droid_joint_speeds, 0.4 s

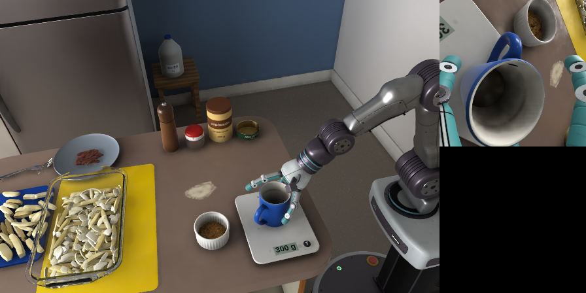R joints 1 6 119 14 66, 478 -10 92, 65 -2 -76, 28 -92 26, 119, tips 0 -68 123, 59 34 123, -59 34 123. Torso joints 576. Camera 699 601 856, -12 -73 -67, -98 21 -5

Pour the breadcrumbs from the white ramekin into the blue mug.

[0.00, -0.25, -0.37, 0.51, 0.23, 0.00, 0.000, 0.000, 0.000, 0.000, 0.000, 0.000, 0.000, 0.000, 0.000, 0.000]
